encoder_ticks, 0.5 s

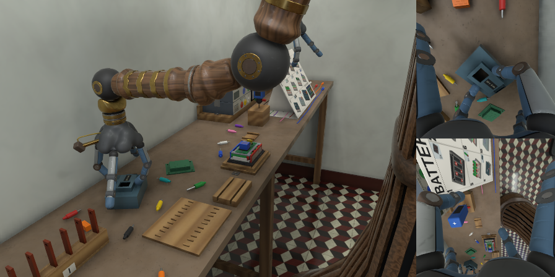R joints 89 95 -133 118 71 -49 -94, 401 -549 279, 0 0 -100, -63 78 0, 117, tips 0 -74 179, 145 0 159, 0 62 179, -142 0 161. L joints 3 15 -5 71 2 -86 -152, 651 235 59, 0 0 -100, 89 46 0, 48, tips 0 34 179, 145 0 159, 0 -34 179, -145 0 159. Torso joints 634. Base. Camera 35 820 513, 46 -80 -39, -88 -47 -5
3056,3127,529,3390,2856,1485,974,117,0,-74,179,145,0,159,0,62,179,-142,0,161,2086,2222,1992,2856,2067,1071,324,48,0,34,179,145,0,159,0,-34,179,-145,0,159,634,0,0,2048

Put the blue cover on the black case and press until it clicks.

3057,3127,529,3390,2856,1485,974,78,0,-53,179,146,0,158,0,44,176,-146,0,157,2086,2221,1992,2856,2067,1071,324,30,0,19,171,133,0,168,0,-12,168,-133,0,168,634,0,0,2048
